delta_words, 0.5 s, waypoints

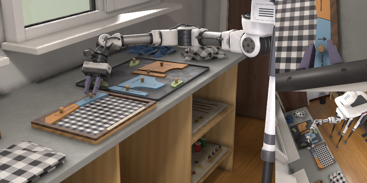R -208 616 1762, -25 76 -60, -93 -1 38, 28. Base. Camera 670, -1 33 94, 100 3 0

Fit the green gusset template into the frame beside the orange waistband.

R right 18 up 39 away 52 cw 11
